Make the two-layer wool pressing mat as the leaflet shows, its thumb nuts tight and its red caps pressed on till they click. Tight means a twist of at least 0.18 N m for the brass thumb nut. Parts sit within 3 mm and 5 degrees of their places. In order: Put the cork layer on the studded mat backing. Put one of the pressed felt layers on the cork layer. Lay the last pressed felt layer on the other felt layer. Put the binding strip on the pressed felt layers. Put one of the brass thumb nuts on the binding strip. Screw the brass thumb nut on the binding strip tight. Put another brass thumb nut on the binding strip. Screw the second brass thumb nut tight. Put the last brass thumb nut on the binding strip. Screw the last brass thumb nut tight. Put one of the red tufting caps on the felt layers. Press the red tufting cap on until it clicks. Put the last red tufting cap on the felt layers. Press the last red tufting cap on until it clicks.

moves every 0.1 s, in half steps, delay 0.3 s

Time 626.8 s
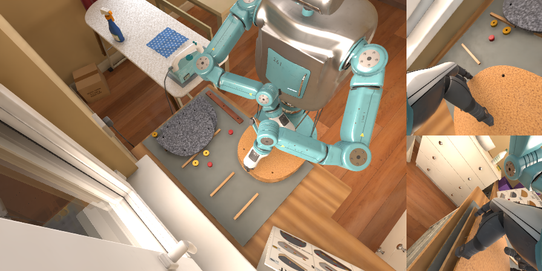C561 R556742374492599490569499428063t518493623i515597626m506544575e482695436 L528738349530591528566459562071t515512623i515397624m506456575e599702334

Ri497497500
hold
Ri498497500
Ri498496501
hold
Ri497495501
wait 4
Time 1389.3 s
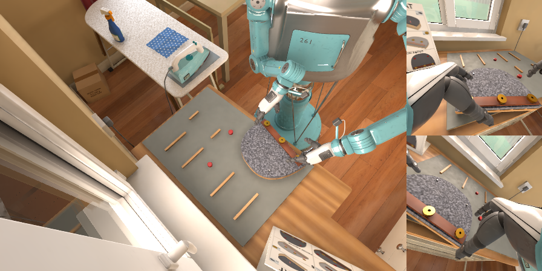C561 R541732394500600496412498453061t515493624i515595625m506543575e543724466 L567734355453570553570493571071t515513623i515396624m506457574e671686378

R435500512453538499500t500511500i500489500
R432504511451536498500t500510500i500495500
R431512511449534494500t500509500i500497500e461492570
R429522512448530493500t500501499i500495499e453488571
R432538511450524492500t501510498i501486497m500500497e462484572
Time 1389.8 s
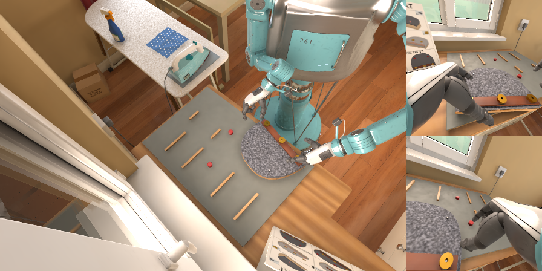C561 R525731395493592462401488488033t515511625i515575626m506543574e539725480 L567734355453570553570493571071t515513623i515396624m506457574e671686378

R442554508457518491500t500503500i499500500m501500500e477484565
R459560507468512492500t500508499i500496499m500500499e486486546
R474556505480508496500t499499501i499507501m500500502e493490527
R488542503490504498500e499496512
R496526502t500497501m500500501e500498504
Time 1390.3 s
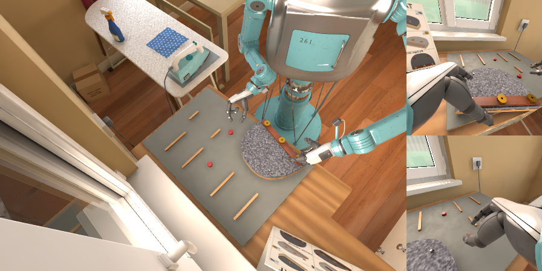C561 R508738397485568429401496516017t516523624i516565624m506543573e530722498 L567734355453570553570493571071t515513623i515396624m506457574e671686378

R500512500
hold
hold
hold
hold
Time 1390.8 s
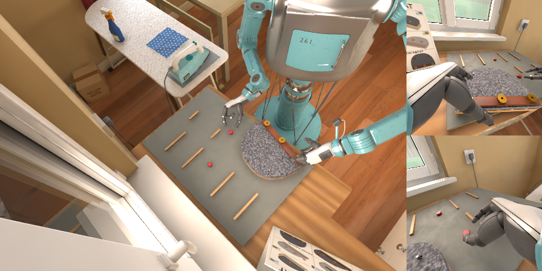C561 R504748397484562423402500520021t515522625i515572625m506543574e529721501 L567734355453570553570493571071t515513623i515396624m506457574e671686378

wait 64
R500504496
R500510489
R499516483
R498520481
R499522487
R499518492
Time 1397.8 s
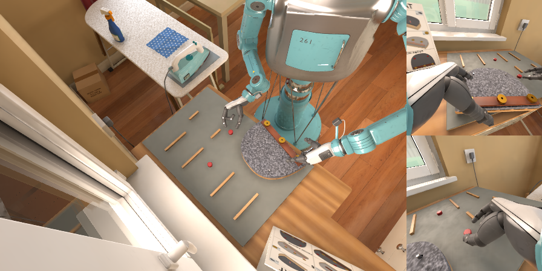C561 R504749396484562423402500520021t515521625i515572625m506543574e530721500 L567734355453570553570493571071t515513623i515396624m506457574e670686378

R498514496
R500510500
hold
hold
Rt500505500i500498501
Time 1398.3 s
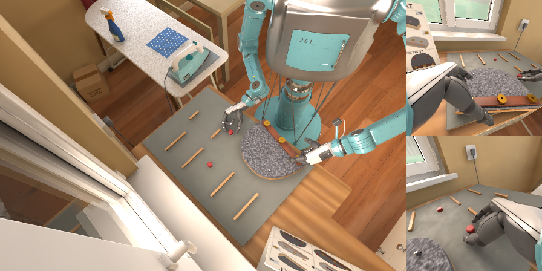C561 R504754393484562423402500520021t515521625i515572625m506543574e530722497 L567734355453570553570493571071t515513623i515396624m506457574e670686378

Rt500510500i500493501
Rt500514500i501488500
Rt500504499i500493499
Rt501509497i501489497m500500499
Rt502520492i503479492m500500497
Rt504531487i506471487
